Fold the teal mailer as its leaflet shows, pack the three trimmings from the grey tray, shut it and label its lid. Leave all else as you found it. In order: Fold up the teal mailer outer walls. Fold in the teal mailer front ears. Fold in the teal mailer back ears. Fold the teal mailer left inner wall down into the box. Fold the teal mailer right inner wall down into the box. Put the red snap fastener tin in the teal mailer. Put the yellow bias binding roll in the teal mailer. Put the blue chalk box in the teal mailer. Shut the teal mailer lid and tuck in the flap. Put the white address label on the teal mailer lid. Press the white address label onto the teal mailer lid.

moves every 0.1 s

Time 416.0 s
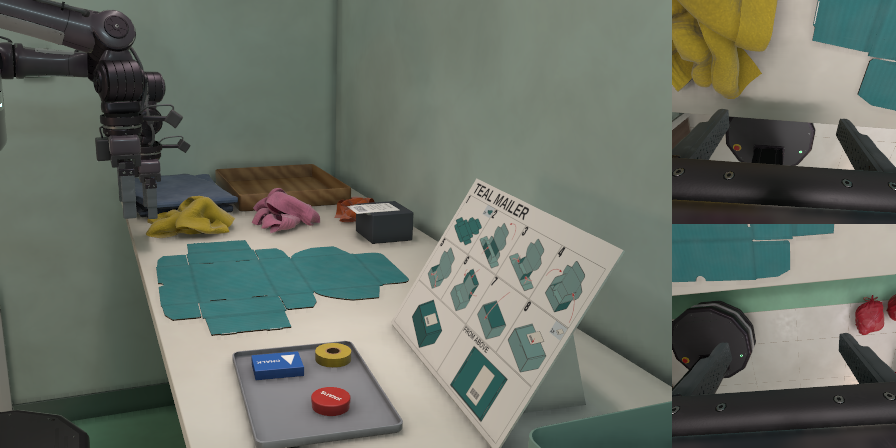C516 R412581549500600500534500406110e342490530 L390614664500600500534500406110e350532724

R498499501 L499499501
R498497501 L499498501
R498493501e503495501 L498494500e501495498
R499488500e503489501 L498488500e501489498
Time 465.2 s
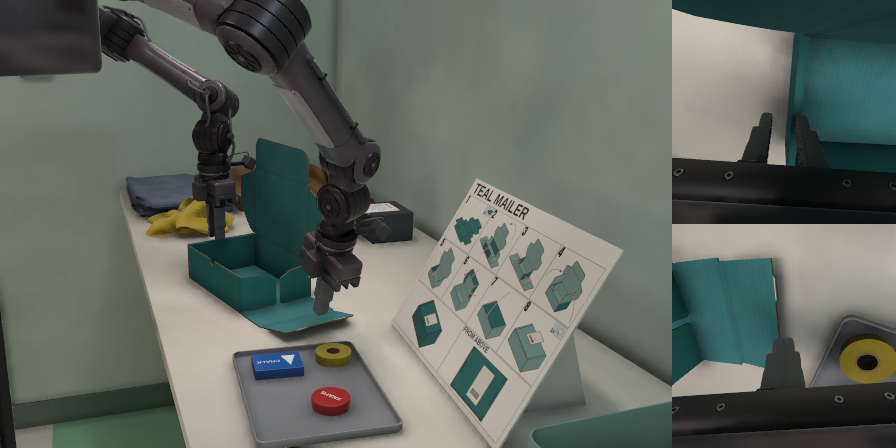C516 R496622534483596524555529422000e480503472 L438615619501600500556499417023e381512654

hold
hold
R498499500
hold
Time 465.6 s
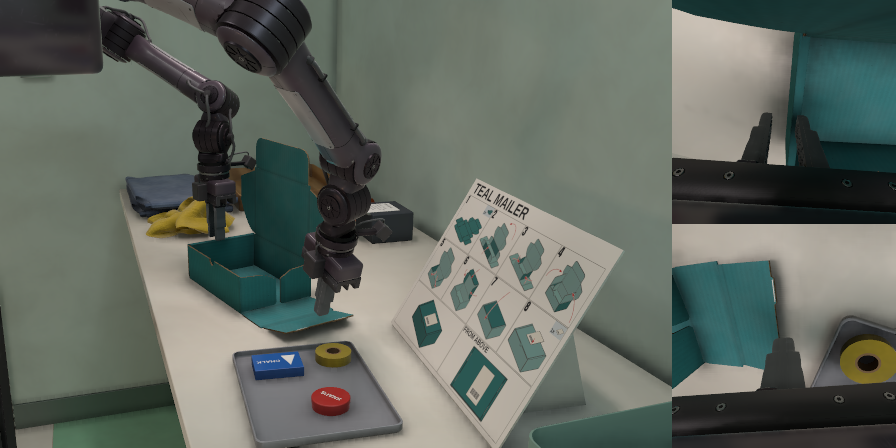C516 R496622535483596524554529421000e480503471 L438615619501600500556499417023e381512654

hold
hold
R502507501
R505516502500498500500e505508516
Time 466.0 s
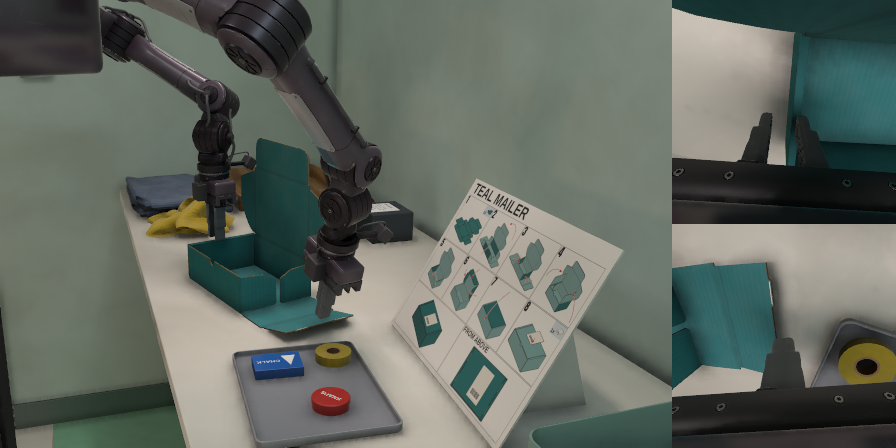C516 R497624535483596524555529422000e480504472 L438615619501600500556499417023e381512654

R502523503
R499524505502500501500
R493516509504500503500
R490503513506500504500
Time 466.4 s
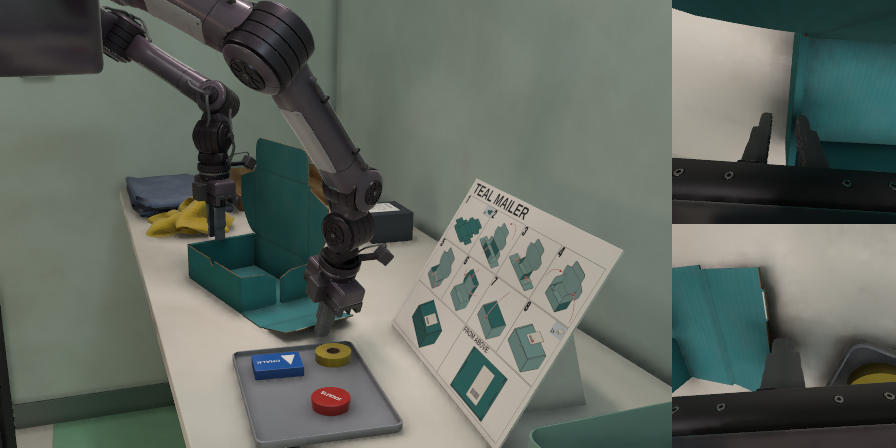C516 R496632538480594528555535424000e480510478 L438615619501600500556499417023e381512654

R490488515508500505500
R487476518508500505540
R483472524508500505540
R480474528508499505540
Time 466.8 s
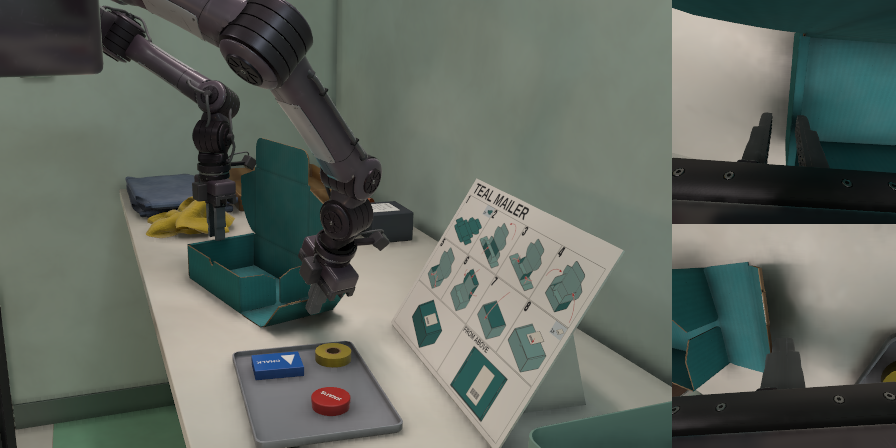C516 R491623544473588538551547428000e480507475 L438615619501600500556500417023e381512654

R481478527508500506540
R482483526508500506540
R480489528508500505540
R479493530508500505535e501506508
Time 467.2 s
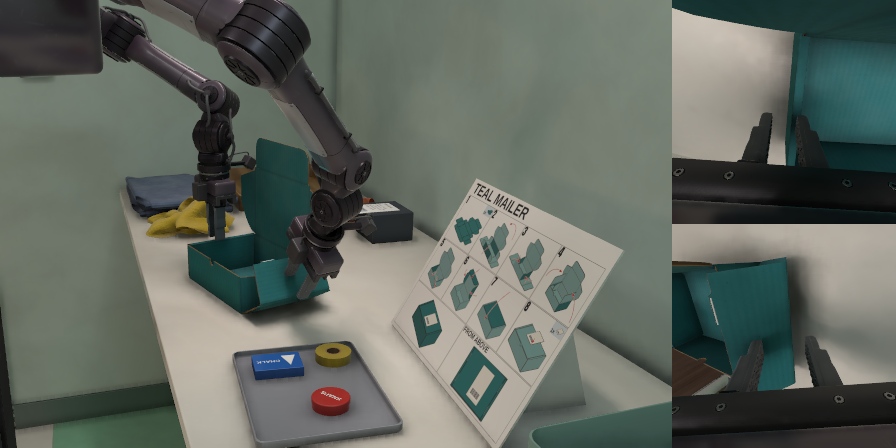C516 R483617556466581548547559434049e479508474 L438615619501600500556500417023e381512654

R478496532507500504500e502508512
R478498532504500502500
R479497530499500499500
R481496527493500496500
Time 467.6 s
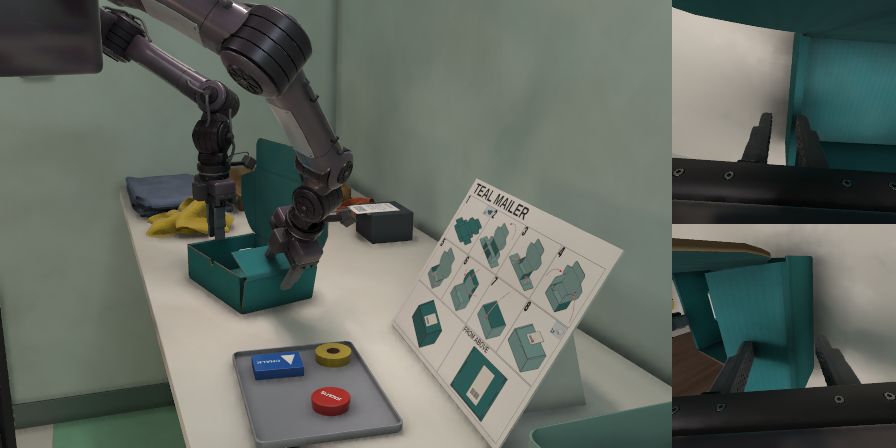C516 R474615569465579550546561436063e480511478 L438615619501600500556499417023e381512654

R484497522489500493500
R488500517486500491500
R493507510485500490500
R497513504486499491493
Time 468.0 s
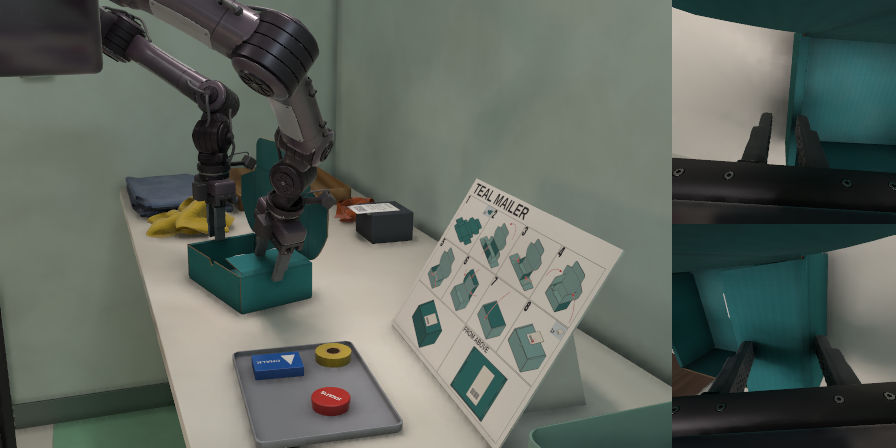C516 R469616575477591533553541425063e482512487 L438615619501600500556499417023e381512654

R499515500487499491500
R500515499487500491485e503504530
R501513497486500491500
R502511497486500491478
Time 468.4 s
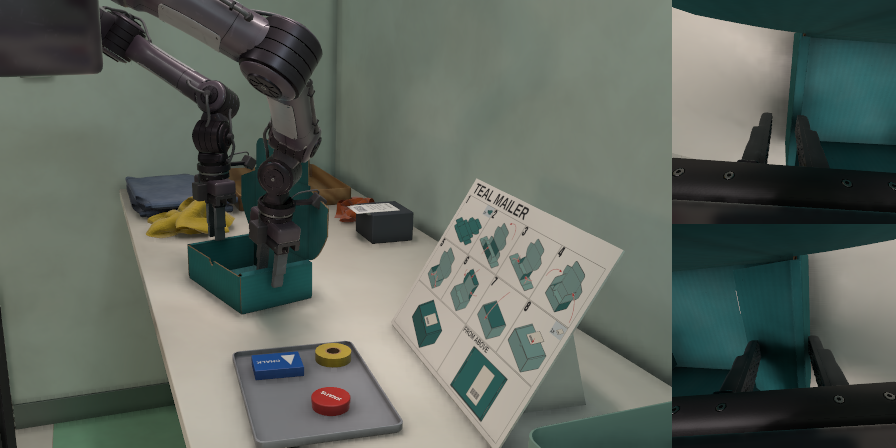C516 R471622573490599513557517420043e482514499 L438615619501600500556499417023e381512654

R500510499487500491500
R499511500488500492500
R500516499491500494500
R500520498494500496495
